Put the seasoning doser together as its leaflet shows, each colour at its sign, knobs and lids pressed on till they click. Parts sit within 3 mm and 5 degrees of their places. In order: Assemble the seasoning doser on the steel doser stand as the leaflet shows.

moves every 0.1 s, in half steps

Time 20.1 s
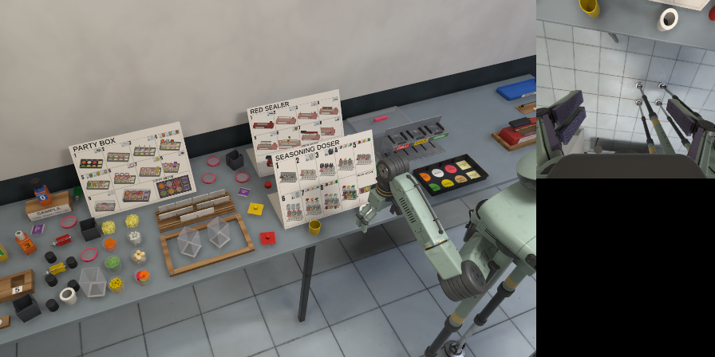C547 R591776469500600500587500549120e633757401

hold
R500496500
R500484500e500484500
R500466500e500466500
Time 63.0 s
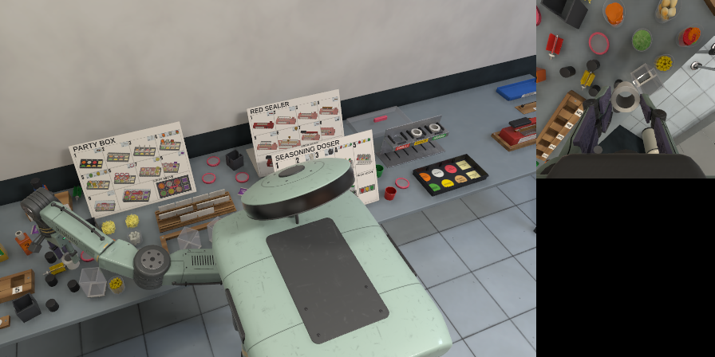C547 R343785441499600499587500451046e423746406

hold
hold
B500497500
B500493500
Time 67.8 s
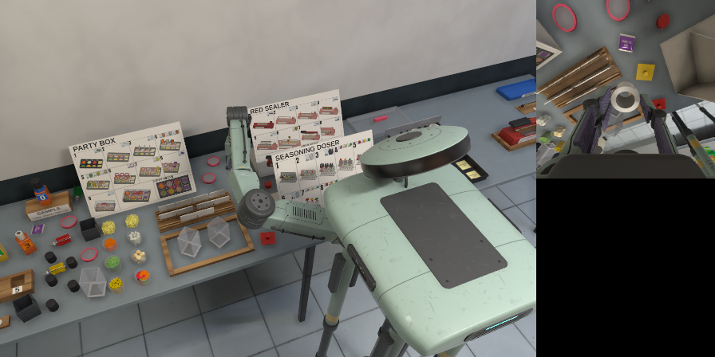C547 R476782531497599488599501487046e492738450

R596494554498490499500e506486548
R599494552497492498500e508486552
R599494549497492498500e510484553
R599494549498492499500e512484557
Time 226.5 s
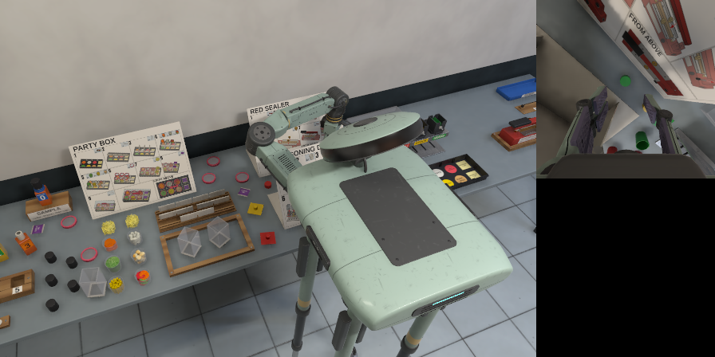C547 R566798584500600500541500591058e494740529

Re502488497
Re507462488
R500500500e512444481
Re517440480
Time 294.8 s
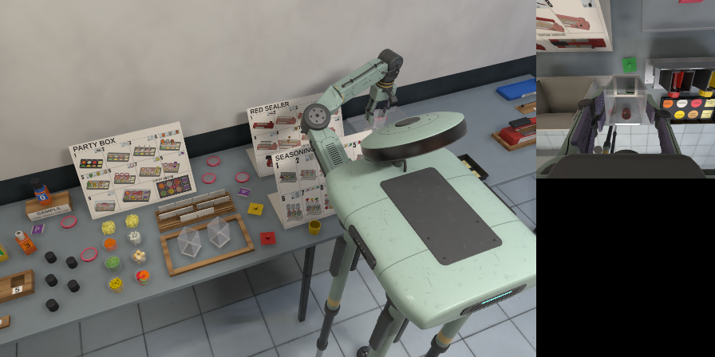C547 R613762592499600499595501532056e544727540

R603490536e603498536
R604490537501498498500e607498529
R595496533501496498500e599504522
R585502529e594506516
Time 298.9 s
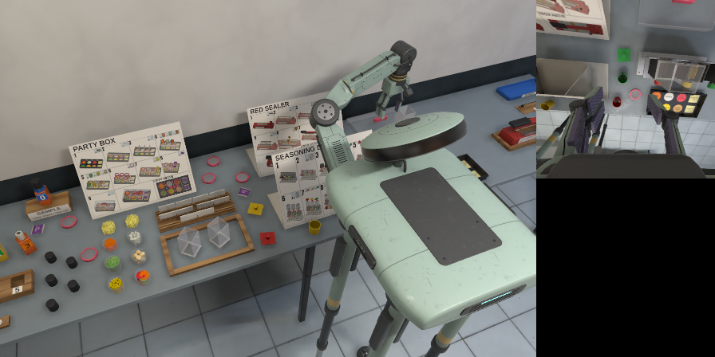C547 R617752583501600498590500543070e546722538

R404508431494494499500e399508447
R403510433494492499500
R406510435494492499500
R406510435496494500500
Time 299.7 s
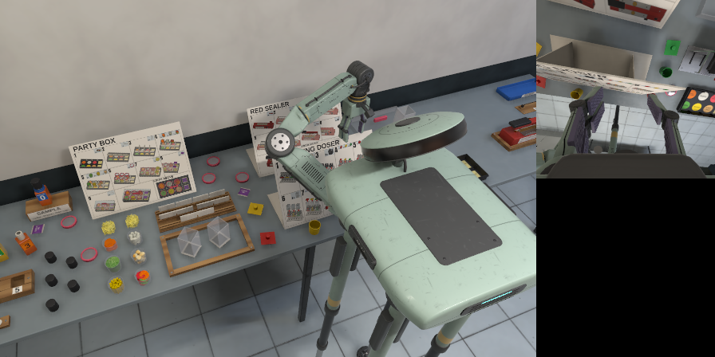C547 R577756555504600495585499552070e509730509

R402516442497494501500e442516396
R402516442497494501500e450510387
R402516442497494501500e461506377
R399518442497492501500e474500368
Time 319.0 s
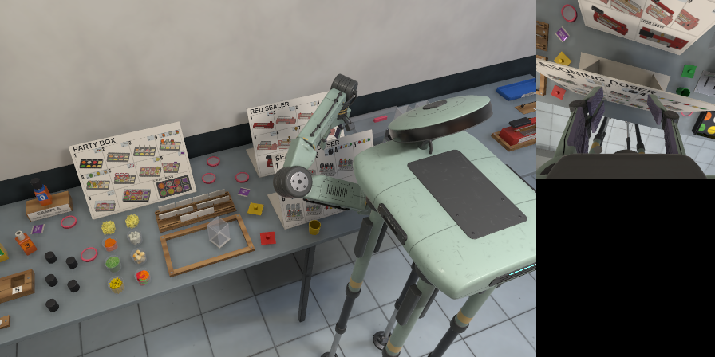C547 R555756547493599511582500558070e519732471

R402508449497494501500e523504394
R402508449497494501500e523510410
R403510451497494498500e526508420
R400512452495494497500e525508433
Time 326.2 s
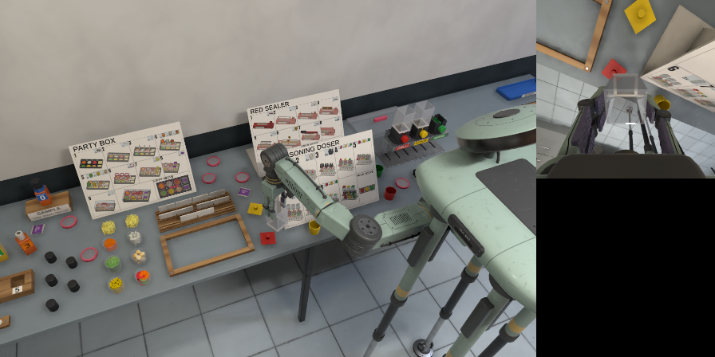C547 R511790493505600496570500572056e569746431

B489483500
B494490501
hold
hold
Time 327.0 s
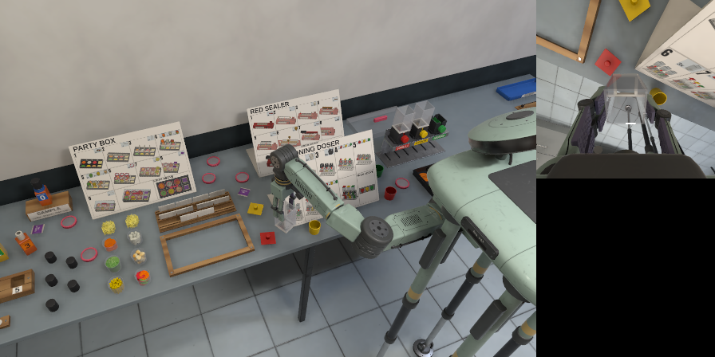C547 R516790492505600496570500572056e575746430

R542492519
R570486532498504499500e512486489
R589484539498506499500e512484489
R600482543498508499500e510484492
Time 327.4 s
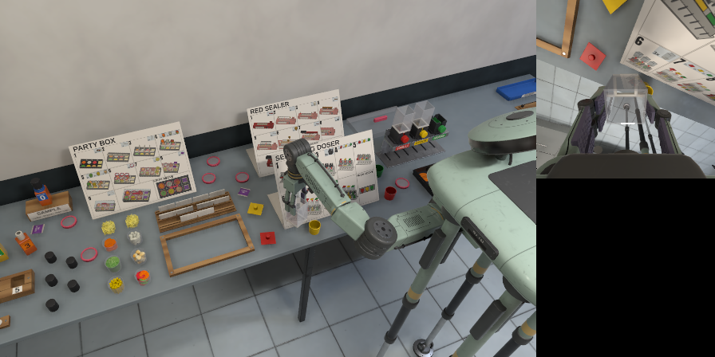C547 R530788498504600495572500569056e577744428

R602482545499506497500e508480498
R600482543499506497500e505480503
R601482546499506497500e501482510
R600482548499506497500e498478518
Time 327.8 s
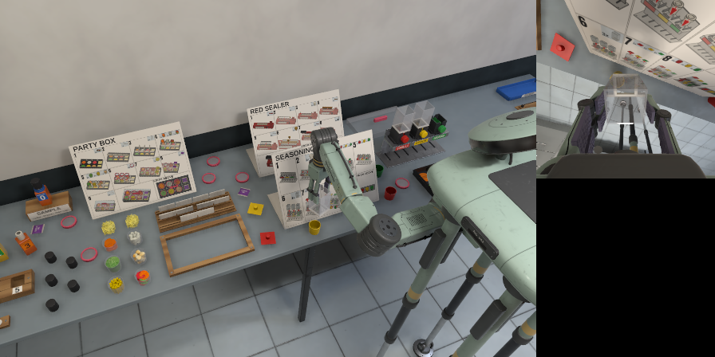C547 R551784508504600494575501566056e578740428

R599482550499506497500e495478523
R596482550501506498500e493476531
R598482554501506498500e491474537
R597484553499506497500
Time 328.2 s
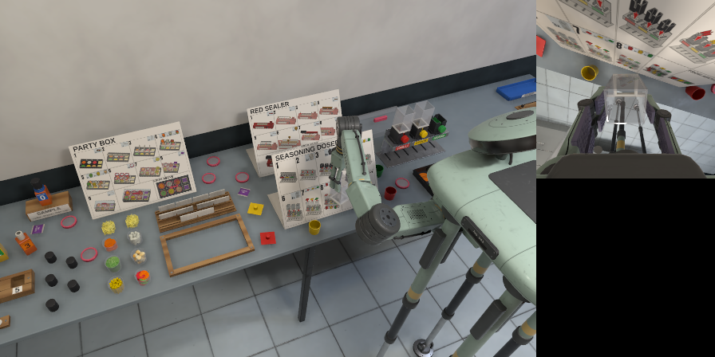C547 R571781519504600493578501563056e577734434

R598482554499506497500e473498559
R597482556501506498500
R596484555501506498500e472500575
R596482555501506498500e476500584
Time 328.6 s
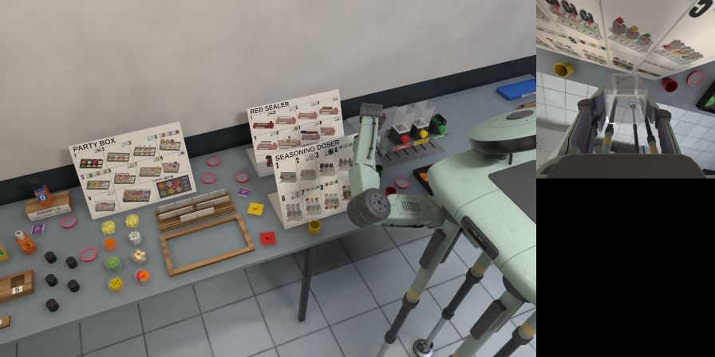C547 R591777531504600493581501559056e572732448

R596482557501506498500
R592484557501506498500e490486592
R596482557e492490603
R593482558503504499500e500488606
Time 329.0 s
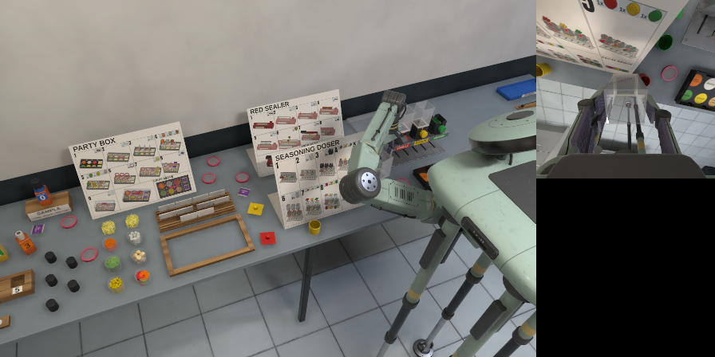C547 R611773543504600493583501556056e569730468

R593484558503506499500e505496614
R596484557501506498500e516490611
R596484557501506498500e524494616
R592482557503506499500e531498613
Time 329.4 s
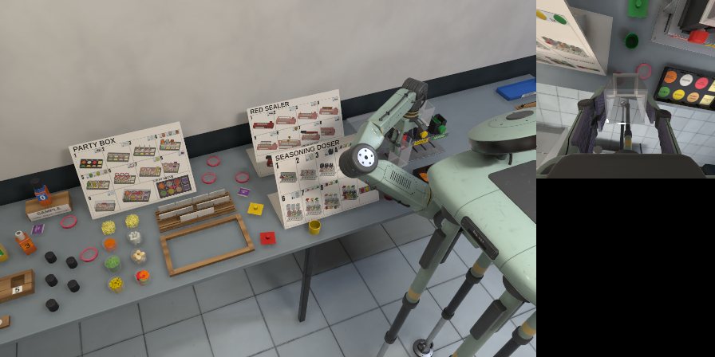C547 R631770556504600493585501552056e572728492

R591482559503506499500e537506615
R591484559e548506612
R591484559503504499500
R591484562503506499500
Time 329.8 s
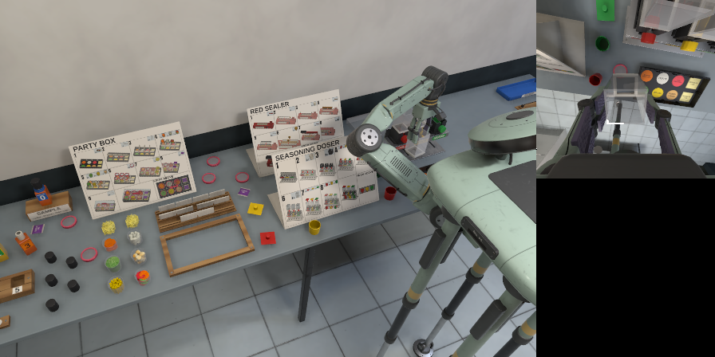C547 R650766568503600494587500549056e581728516

R590482563503506499500e572494589
R587484564502506501500e575510591
R589484565503506499500e583504582
R585486567504506500500e585492564
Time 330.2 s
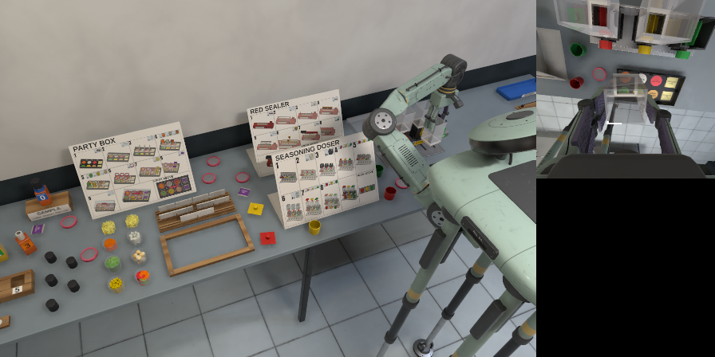C547 R669763582502600494589501545056e597727535

R585482572504506500500e592490557
R578484575504506500500e595494552
R571486579504508500500e595496545
R550488583504508500500
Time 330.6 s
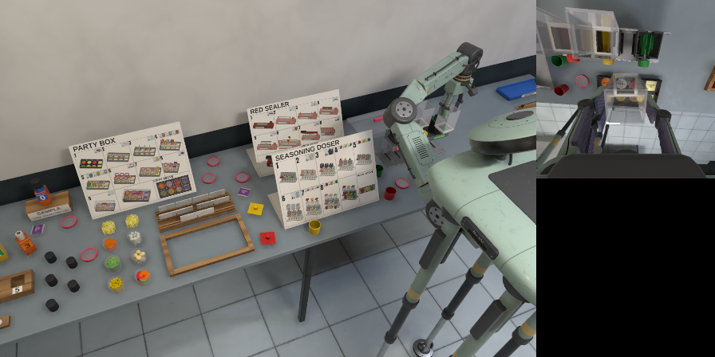C547 R686760598501600495591501541056e618726547

R529490586506506501500
R504502585506506501500
R489510582507506500500
R486518560507504500500
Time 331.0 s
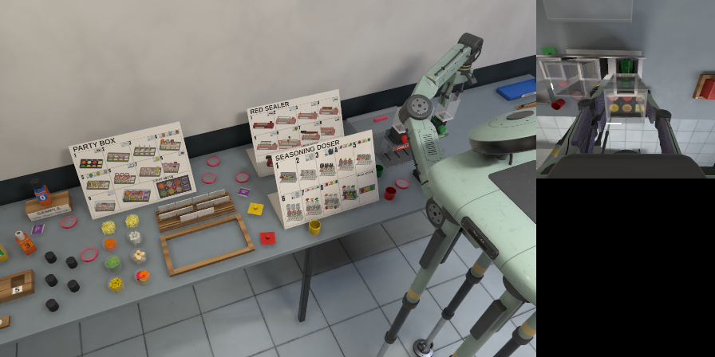C547 R689759615500600498593500536056e632729554

R492520532504502500500
R494514513
hold
hold
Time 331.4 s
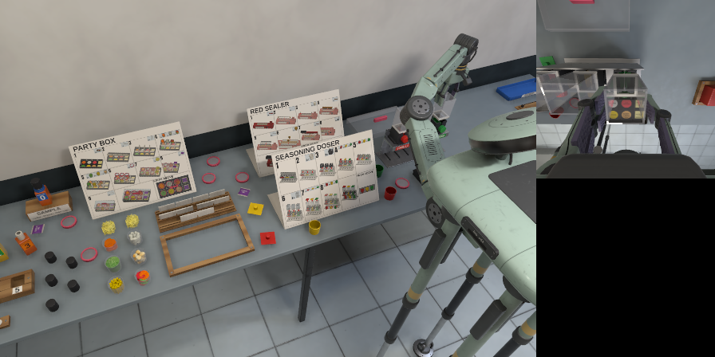C547 R688762620500600499593500536056e633731555

hold
hold
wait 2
R497510501502502501490e494498499
R494520501502502501490e488502500
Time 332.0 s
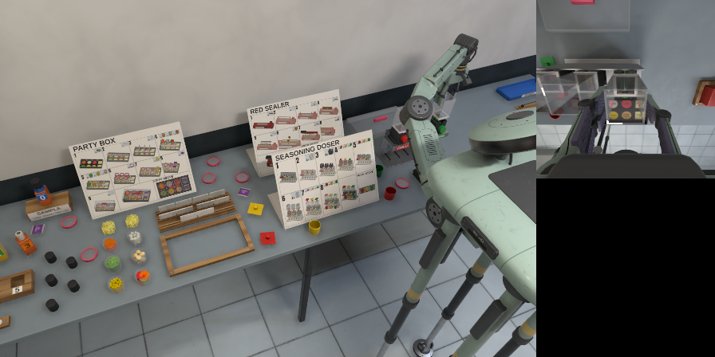C547 R688763620500600500594500535056e632730554

R494522501500500500490e490506501
R499518502e494506501
R500512500
R500508500
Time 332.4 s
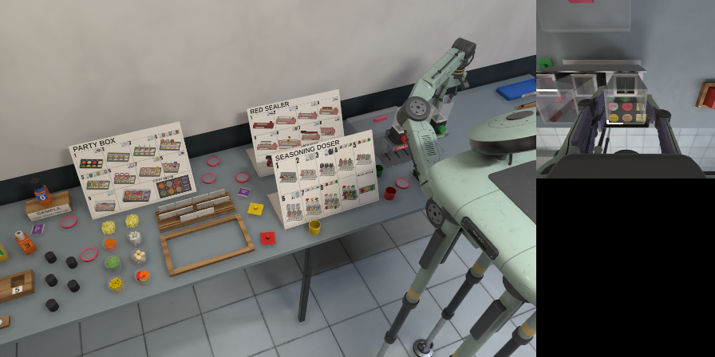C547 R687767620500600500594500535055e630732555

hold
hold
hold
R500502500500500500511
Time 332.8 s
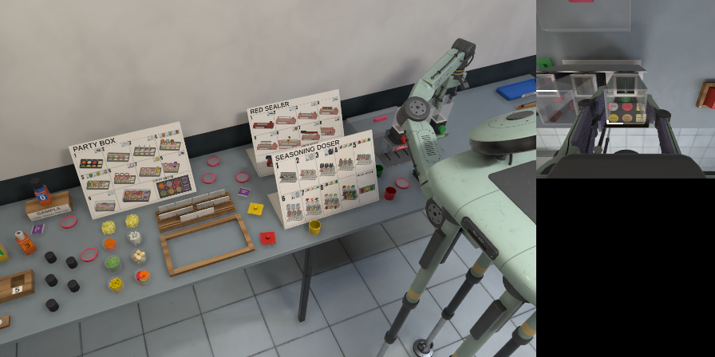C547 R687767620500600500594500535055e630732555

hold
hold
hold
hold
hold
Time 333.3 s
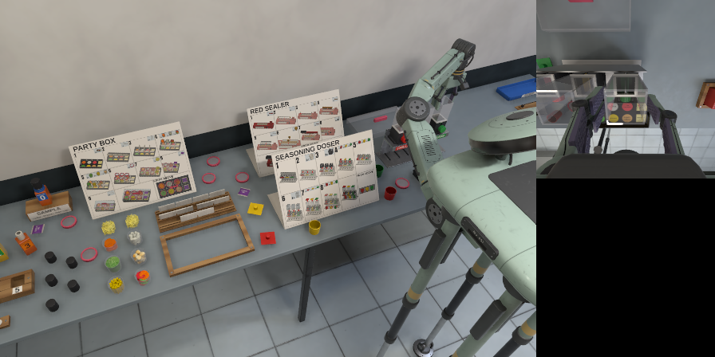C547 R687768620500600500594500535066e630732555

R500480500
R500460500500500500492
R501450498
R496456495
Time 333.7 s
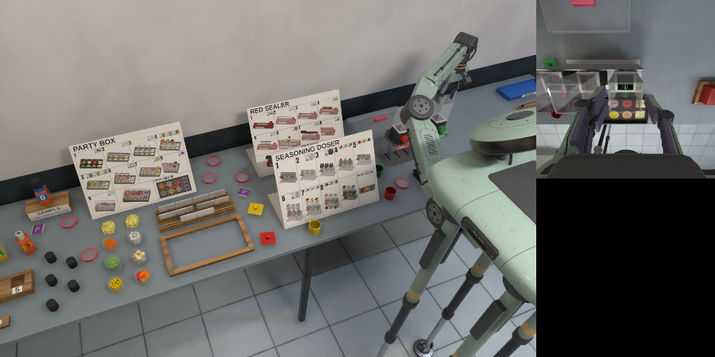C547 R687760620500600500594500535058e633729554

R475470480
R452480460e438480475
R432486443e410480463
R420488431500498500500e398484453
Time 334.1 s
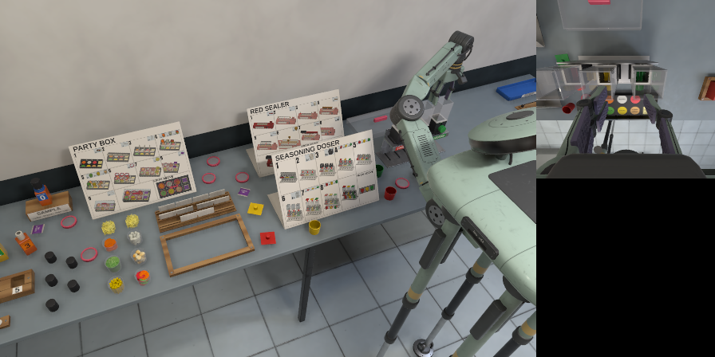C547 R676755610500600500594500535058e622726549

R413492427e396490444
R413494427e404496442
R412500429e409502438
R410504430e413506436
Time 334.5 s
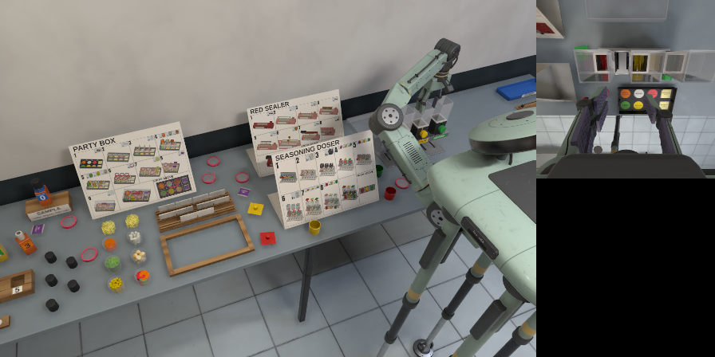C547 R658755595500600501593499536058e601724536

R408508429e417512432
R410510430e423516431
R410514432e428522430
R408516431496500500500e432524424
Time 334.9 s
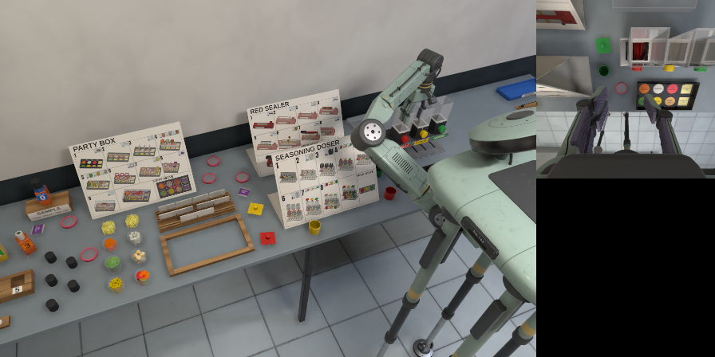C547 R639757580500600501593500536058e584728520

R407518433e437530423
R409518434e442532419
R409520434e452518407
R407522433496500500500e461508396
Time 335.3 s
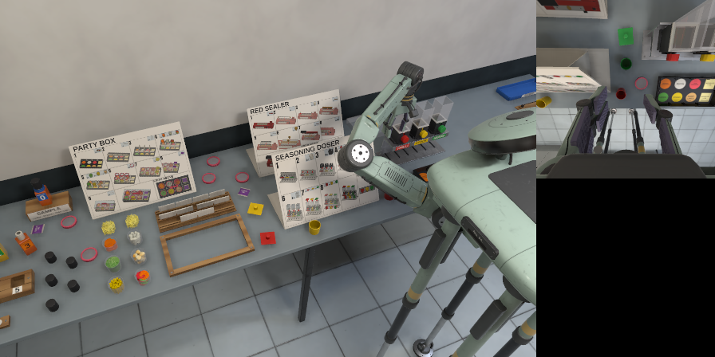C547 R620761565501600500593500536058e571734501

R409520434e472500390
R410522437e478504392
R410522437497500501500e488500391
R408524436e495504395
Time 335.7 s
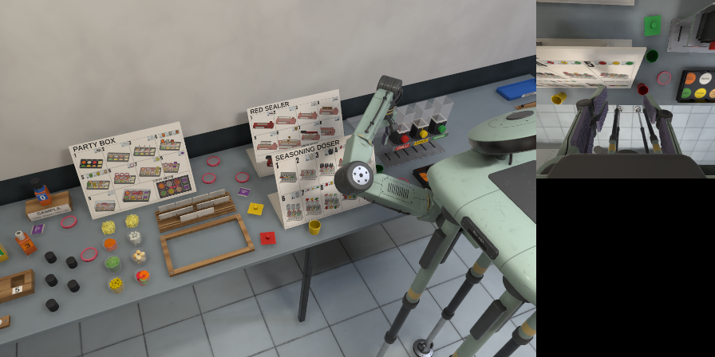C547 R601766551501600498593500536058e567735477

R410524437497502501500e497514406
R407526437e505506404
R410524440497500501500e511504410
R410524440497500501500e520496416
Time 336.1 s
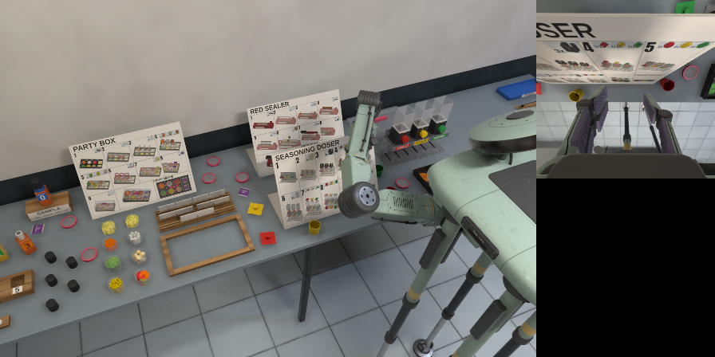C547 R582771538502600497594500535058e568737457

R408528440e518508422
R408528440e513518433
R411530442e519506439
R408532443e520504444
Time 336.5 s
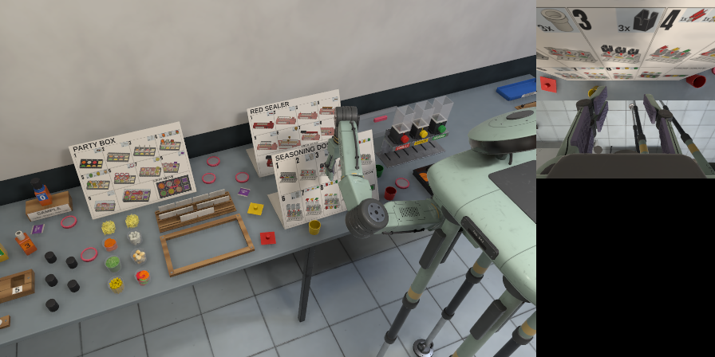C547 R563777525502600497594499535058e572739441

R407532442e514518455
R407534445e509526463
R408536447e516504467
R407536449501500503500e514500473
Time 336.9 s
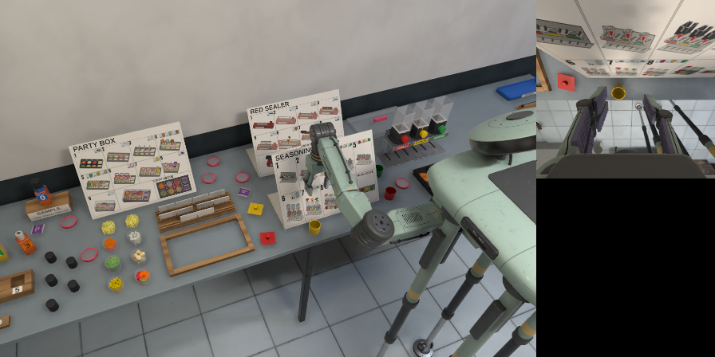C547 R544785512502600497594499535058e575742433

R406536451e505516480
R406540454e496532488
R406544454503500502500e494534491
R406546454e493530496
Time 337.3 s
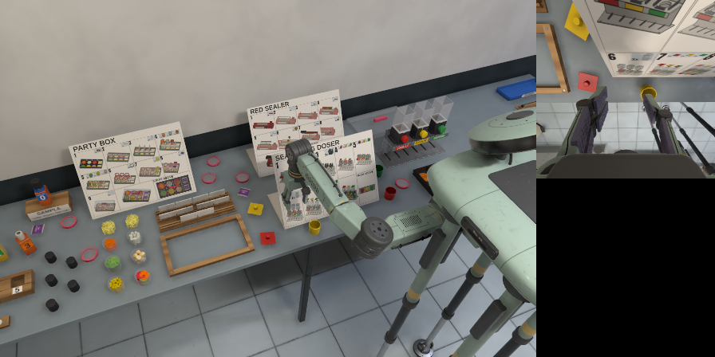C547 R524793502502600499594499535058e575747430

R408546455e491530504
R410548458502500504500e488530509
R416550462e485532512
R427548466e486528515
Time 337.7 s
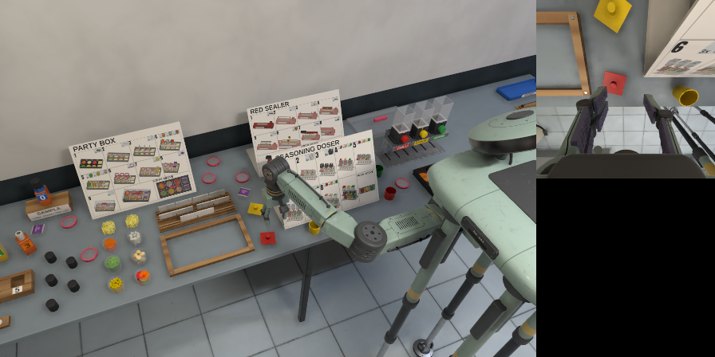C547 R506804492501600500594499535058e572753431

R451540481501498503500
R472530492
R488514500501500503500
hold
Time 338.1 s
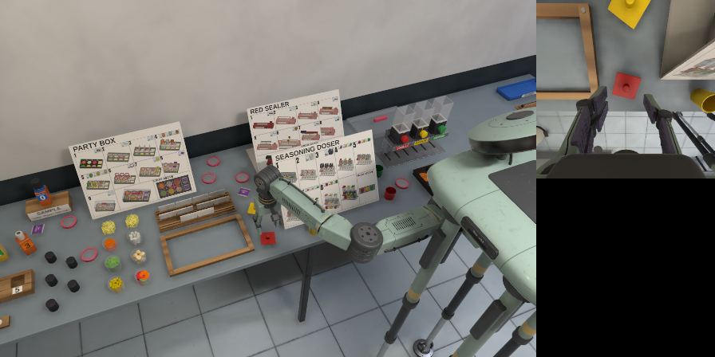C547 R501809489500600500594500535058e571757433

hold
R502500501
hold
hold
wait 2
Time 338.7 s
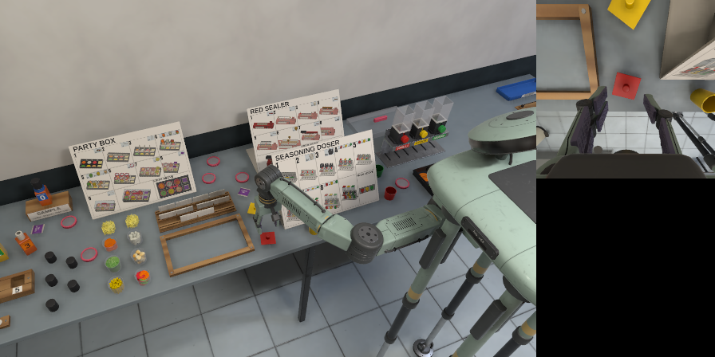C547 R501809489500600500594500535058e571757433

R500514500500500500474
R501530498
R501544498
R501548498
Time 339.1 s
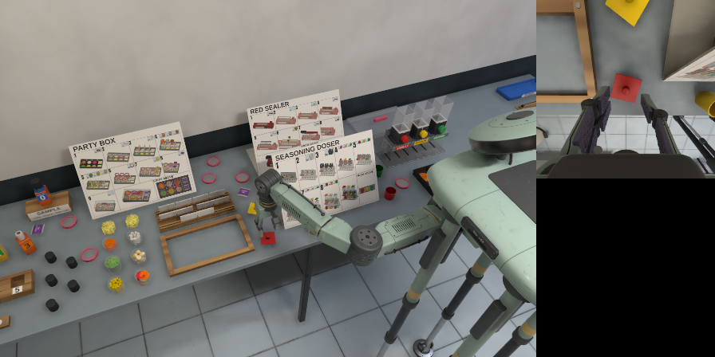C547 R501814489500600500594500535045e571760432

R502546501e499516497
R500540500
R500532500500500500500
R500524500
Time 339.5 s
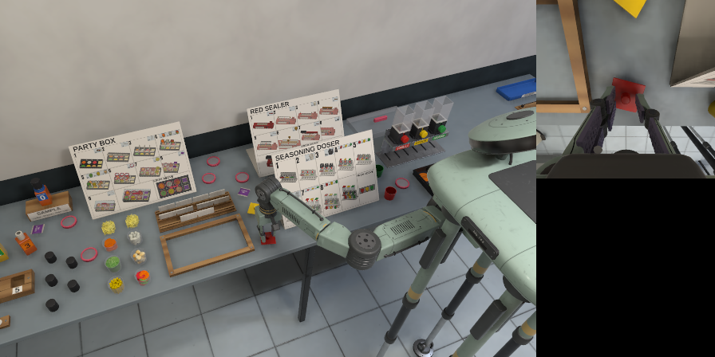C547 R501823489500600500594500535032e571764431

R500512500
hold
hold
R500500500500500500480
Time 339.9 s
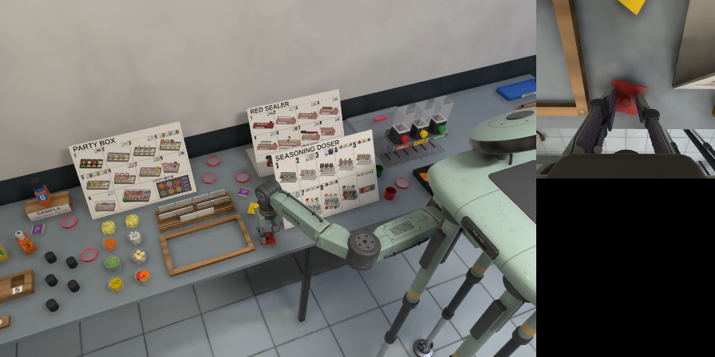C547 R501824489500600500594500535032e571765431

hold
hold
hold
hold
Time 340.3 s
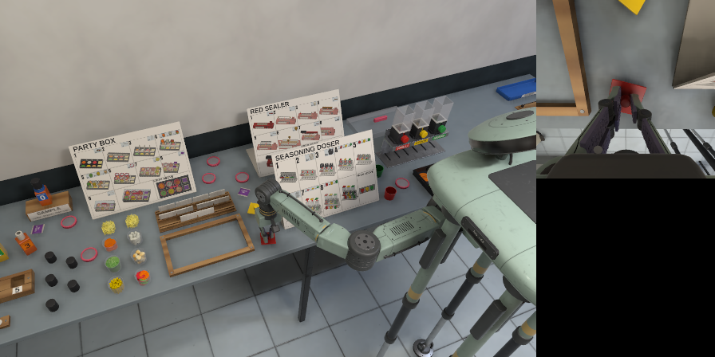C547 R501824489500600500594500535015e571765431

hold
R500492500
R500478500
R500464500
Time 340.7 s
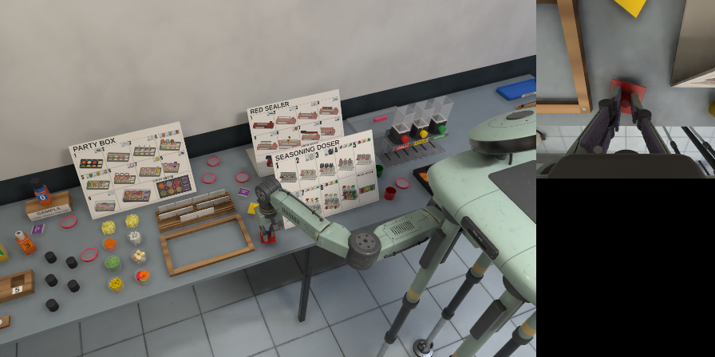C547 R501821489500600500594500535015e571764431

R500454500
R500456500
R500468500e500478504
R500484500
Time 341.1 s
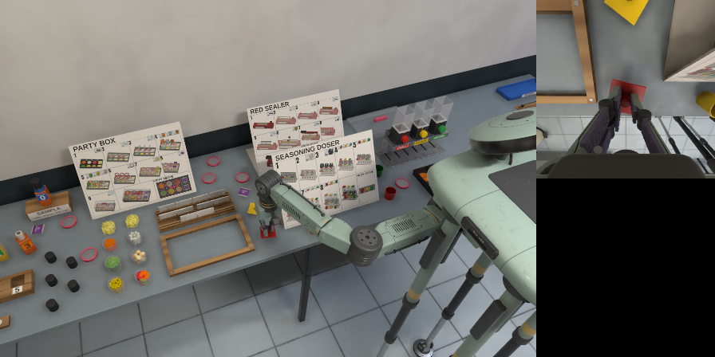C547 R501813489500600500594500535015e571760432

hold
R500498500
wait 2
R507480504
R517458511498498499500
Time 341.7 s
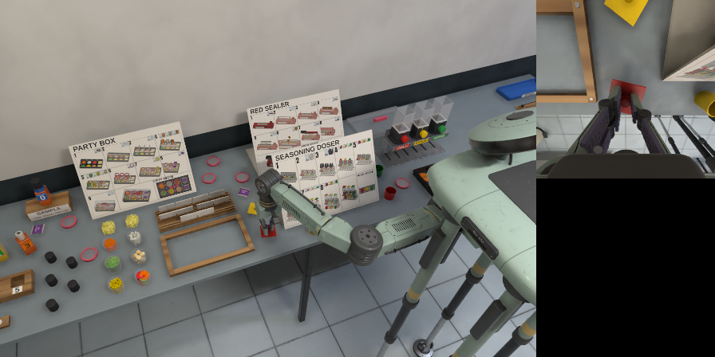C547 R502812490500600500594500535015e571758432

R541440525498496499500
R566436541498494499500e510458495
R581442548497494498500
R589450550497492498500
